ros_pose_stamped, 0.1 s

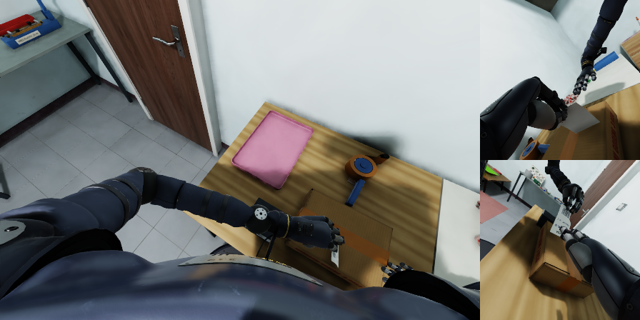R 105 -449 106, 22 34 -91, 50 76 41, 30, tips 55 104 74, 27 143 97, 4 154 102, -17 145 97, -39 121 88. L 200 -234 194, -6 -71 -70, 7 69 -72, 0, tips 15 -40 124, 21 -50 125, 4 -52 125, -12 -46 121, -28 -48 109. Base. Head 7 60. Camera 116 8 759, 49 6 -87, 12 -99 0
right_pose: {position: {x: 0.1048, y: -0.4492, z: 0.1060}, orientation: {x: 0.279, y: 0.938, z: 0.200, w: 0.058}}
right_gripper: {position: 0.0296}
right_thumb: {thumb_x: 0.0553, thumb_y: 0.1037, thumb_z: 0.0741}
right_index: {index_x: 0.0267, index_y: 0.1431, index_z: 0.0972}
right_middle: {middle_x: 0.0044, middle_y: 0.1536, middle_z: 0.1016}
right_ring: {ring_x: -0.0173, ring_y: 0.1447, ring_z: 0.0975}
right_little: {little_x: -0.0392, little_y: 0.1209, little_z: 0.0879}
left_pose: {position: {x: 0.2000, y: -0.2342, z: 0.1935}, orientation: {x: -0.045, y: -0.920, z: 0.389, w: 0.012}}
left_gripper: {position: 0.0000}
left_thumb: {thumb_x: 0.0149, thumb_y: -0.0402, thumb_z: 0.1236}
left_index: {index_x: 0.0212, index_y: -0.0504, index_z: 0.1253}
left_middle: {middle_x: 0.0036, middle_y: -0.0518, middle_z: 0.1250}
left_ring: {ring_x: -0.0118, ring_y: -0.0461, ring_z: 0.1207}
left_little: {little_x: -0.0280, little_y: -0.0484, little_z: 0.1094}
base: {forward: 0.0000, left: 0.0000, turn_left: 0.000}
head: {pan: 0.121, tilt: 1.049}

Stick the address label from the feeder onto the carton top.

right_gripper: {position: 0.0301}
right_thumb: {thumb_x: 0.0551, thumb_y: 0.1035, thumb_z: 0.0741}
right_index: {index_x: 0.0267, index_y: 0.1432, index_z: 0.0971}
right_middle: {middle_x: 0.0040, middle_y: 0.1531, middle_z: 0.1015}
right_ring: {ring_x: -0.0173, ring_y: 0.1444, ring_z: 0.0972}
right_little: {little_x: -0.0400, little_y: 0.1234, little_z: 0.0846}
left_pose: {position: {x: 0.2016, y: -0.2628, z: 0.1933}, orientation: {x: -0.121, y: -0.915, z: 0.382, w: 0.045}}
left_thumb: {thumb_x: 0.0161, thumb_y: -0.0513, thumb_z: 0.1195}
left_index: {index_x: 0.0202, index_y: -0.0417, index_z: 0.1217}
left_middle: {middle_x: 0.0039, middle_y: -0.0485, middle_z: 0.1235}
left_ring: {ring_x: -0.0126, ring_y: -0.0467, ring_z: 0.1205}
base: {forward: 0.0001, left: 0.0000, turn_left: 0.000}
